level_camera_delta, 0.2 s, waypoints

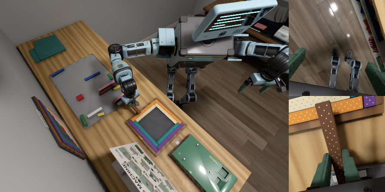R -65 880 492, 1 100 0, -73 1 -69, 21. L 594 653 456, 0 100 0, -100 0 -2, 110. Base. Camera 948, 2 85 53, 100 -3 0

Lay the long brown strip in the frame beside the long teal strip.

R532500458500500500492 L500500500 B500500500
